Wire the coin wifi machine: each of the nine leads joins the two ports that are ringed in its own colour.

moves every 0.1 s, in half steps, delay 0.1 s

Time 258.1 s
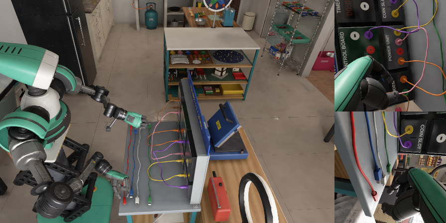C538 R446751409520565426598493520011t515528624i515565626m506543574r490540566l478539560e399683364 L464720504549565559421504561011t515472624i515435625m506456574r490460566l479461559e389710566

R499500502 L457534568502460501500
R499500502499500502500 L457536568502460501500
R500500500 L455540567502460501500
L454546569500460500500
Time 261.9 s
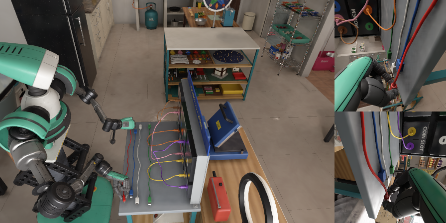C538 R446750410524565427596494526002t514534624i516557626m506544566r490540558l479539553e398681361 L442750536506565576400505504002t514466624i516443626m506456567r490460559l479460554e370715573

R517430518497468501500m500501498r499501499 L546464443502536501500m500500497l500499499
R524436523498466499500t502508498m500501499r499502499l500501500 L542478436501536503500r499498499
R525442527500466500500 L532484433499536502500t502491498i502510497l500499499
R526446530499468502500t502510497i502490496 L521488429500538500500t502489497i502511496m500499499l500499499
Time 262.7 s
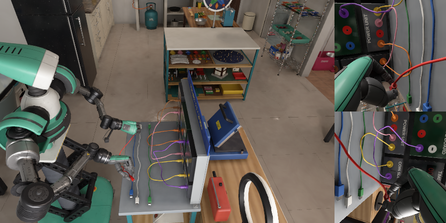C538 R458725422555564445573496568003t514534624i516557626m506545564r490543556l478542551e390667353 L455740508543564564415503553002t514466624i516443625m507455563r490457556l478458551e380715568

R534462532500466500500i503484494 L526492439500538500500t502484495i503515495e524486497
R535464535500466500500 L538492447500536500500i503516494e526484498
R537466535500466500500 L547494454499536502500
R539466536500466500500 L557494462499538502500
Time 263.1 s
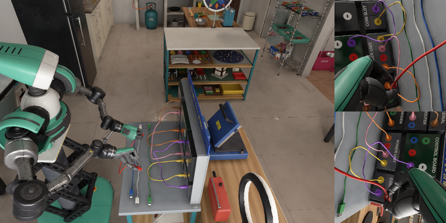C538 R465717430566563460554497584002t514534624i517557626m506545563r490543556l478542551e389664353 L462738495558564551433503574002t514466624i517443626m507455563r490457556l478458551e386712567

R539466536499466502500 L563496468499538502500
R538466538499466502500 L568496474499538502500
R540466538500466500500 L570496479499538502500
R543464537500466500500 L575500482499536502500
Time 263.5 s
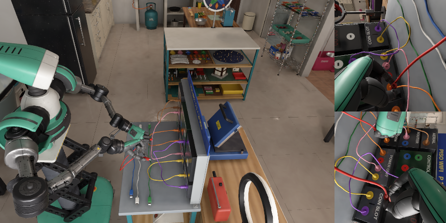C538 R474710439574564477531499595002t514534624i517557626m506545563r490543556l478542551e392659355 L476738487569564533456501590002t514466624i517443626m507455563r490457556l478458551e392706567

R545464538499466502500 L579504484499536502500
R554472534499468502500e535454528 L583510485498538499500e549450491
R563482527500468500500 L583516489498536499500
R562492516500474500500 L575520497499530502500
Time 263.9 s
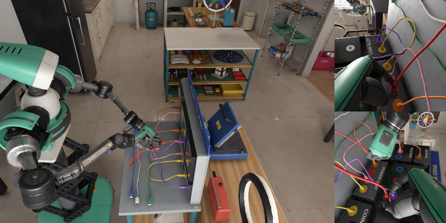C538 R484704447576564494508500600002t514534624i517557626m506545563r490543556l478542551e399650361 L492739483575564514481501598002t514466624i517443626m507455563r490457556l478458551e402696565

R556496508500482500500e532468536 L565522500499522502500
R547500503500490500500t503511497i501488496e526496523 L552520502498512499500
R537504502t503507498i501492497 L539518502
R520504502i501492497 L521512500t503486496i502513495
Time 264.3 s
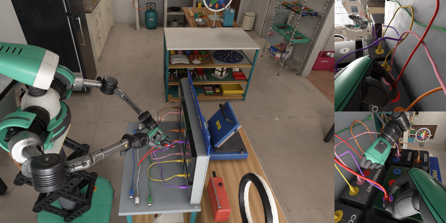C538 R496703449577564503496500600002t514534624i516558626m506545563r490543556l478542551e405648367 L505744482576565503495501600002t514466624i517443626m507455563r490457556l478458551e410688559

Rt502508498m500500501 Lt502491497i500509497m500500499r500499499
Rr500499501l501499501 L499500502t502492498i500507498
Lm500501501r500500501
Ll501501501
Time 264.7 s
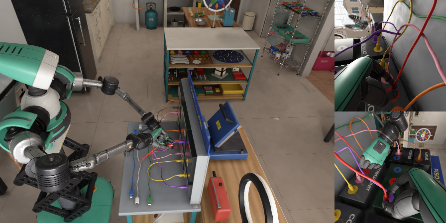C538 R498703449577564503496500600003t515533625i516557626m506545564r490543557l478541552e406648367 L507745482576565503495501600003t514467624i516443626m507455562r490457556l478458551e411688558

Lt501492498
L505500497501502503500
L509498497501504504500
L513496498
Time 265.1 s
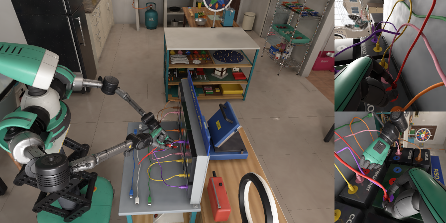C538 R498703449577564503496500600003t515533625i516557626m506545564r490542557l479541552e406648367 L508745482576565503496501600003t515467624i516442626m507456564r490457557l479459552e412686557

L513498500
L511498499
L508498501
L508498501
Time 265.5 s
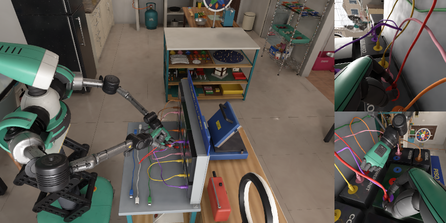C538 R498704449577564503496500600003t515533625i516557626m506545564r490542557l479541552e406648367 L510745481575566502497501600003t515467624i516442626m507456564r490457557l479459552e413685555

L508498501
L508498501
L508500501t500492498i502509497
L508500502t499490497i502511496
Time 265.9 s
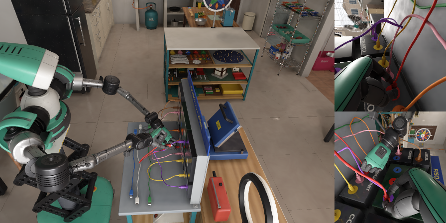C538 R498703449577564503496500600003t515533625i516557626m506545564r490542557l479541552e406648367 L511745481575566502497501600002t516466624i516442626m507456564r490457557l479459552e414685553

Lt498489496i502512495m500499499r500500499
Lt498487496i502513495l500499499
Rt500509498 Lt498485495i502515495
Lt499482494i503518493
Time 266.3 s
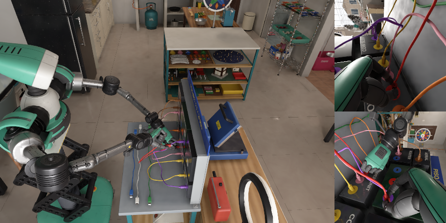C538 R498703449577564503496500600003t515533625i516557626m506545564r490542557l479541552e406648367 L512745481575566502497501600002t516466624i516443625m507455563r490457557l478458551e414685553

L506498502t501473489i505527487
L509498505t502470487i506530485
L513498506t501470486
L515500507i506530484
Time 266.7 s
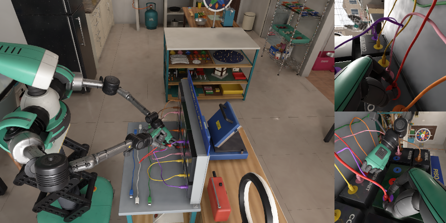C538 R497703449577564503496500600003t514534625i516558626m506545564r490542557l479541552e406648367 L512745481575566502497501600001t515465624i516443626m507455563r490457556l478458551e414685553

L516500507
L518500508
L522498509
L523498512
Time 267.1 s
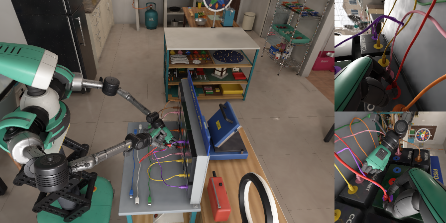C538 R497703449577564503496500600003t514534625i516558626m506545564r490542557l479541552e406648367 L513745481575567501497501600001t516465624i516443626m507455563r490457556l478458551e414686552

L522500511t503471487
L518502508
hold
hold
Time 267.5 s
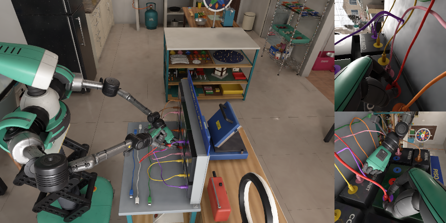C538 R497703449577564503496500600003t514534625i516558626m506545564r490542557l479541552e406648367 L514745482575567501498501600001t517465624i516443626m507455563r490457556l478458551e414687551

L515500507
hold
hold
L507500504
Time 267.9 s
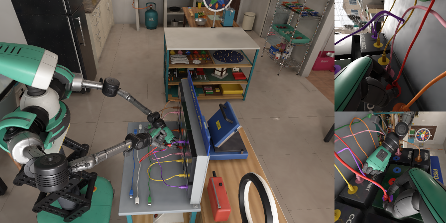C538 R497703449577564503496500600003t514534625i516558626m506545564r490542557l479541552e406648367 L514745482575567501497501600001t518465624i516443626m507455563r490457556l478458551e414687551

L500500500500500500500t501479492i504522490
L500500500t500493498i501508498
L500498500t501500500i500499500
Lt501501500i500499500
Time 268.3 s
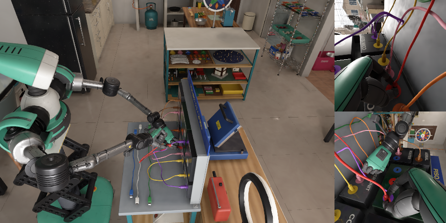C538 R498703450577564503496500600003t514534625i516558626m506545564r490542557l479541552e406648367 L514745482575567501498501600002t517466624i516443626m507455563r490457556l478458551e414686552

R500498500 L497498501i500498500e503488503
R498490508 L481496500t500502499i500498499e500480519
R496484518 L460494500t500505499i500493499m500500502r500501501l500501501
R498482527500498500500 L435492498t498509500i499491500m500499504r500502504
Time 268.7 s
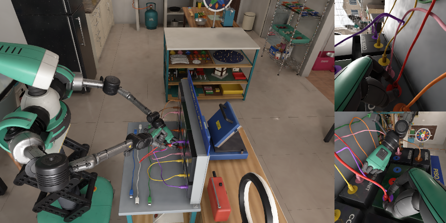C538 R498702450577564504496500600003t514534625i516558626m506545564r490542557l479541552e406647368 L511744481575567501497501600006t518468624i516440625m507455563r490457556l478458551e414683555

R500482532 L419488497t498506501m500501505r500501504l501502505
R501484536 L406486497m500502507r500503504l500501503
R503486543 L398484498r500501506l501501506
R503492547 L394480501m500501505
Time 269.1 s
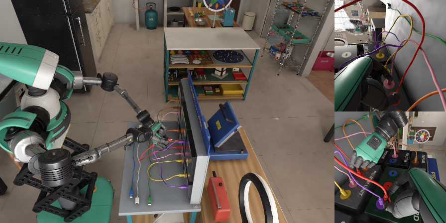C538 R498699457577564504495500600003t514534625i516558626m506545564r490542557l479541552e409645372 L494742481575566501497501600016t516475624i515431626m507456570r490460561l478460555e404688568

R504498552t502509497e522482537 L394480503501500498500l501501504
R502506551 L406480518
R503512547 L420480539m499500501r500500501l500500501
R503522543 L449484567500498500500
